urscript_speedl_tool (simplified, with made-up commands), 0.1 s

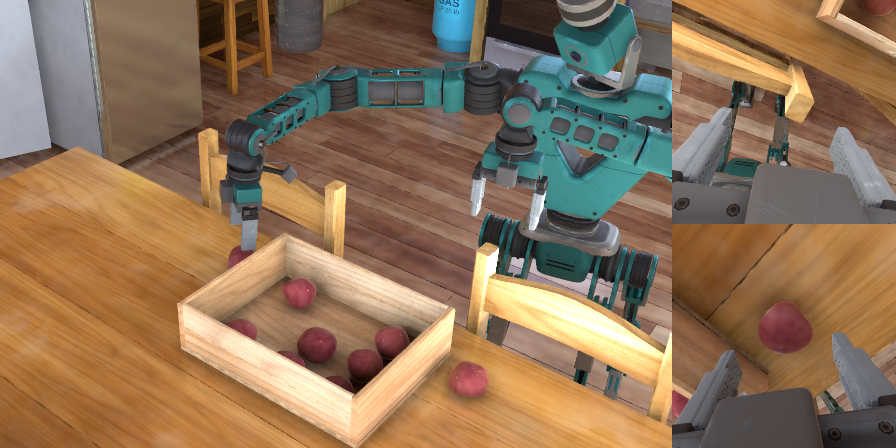R -160 979 1505, -5 100 -1, -31 0 95, 87. L 321 821 1338, 0 100 0, -91 0 41, 94. Camera 1860, 1 54 84, 100 -3 0

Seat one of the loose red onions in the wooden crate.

right: speedl(in_tool([-0.001, 0.003, 0.164, 0.00, 0.00, 0.00]), a=5)
right: rq_move(19)
left: speedl(in_tool([0.000, 0.000, 0.000, 0.00, 0.00, 0.00]), a=5)
left: rq_move(0)
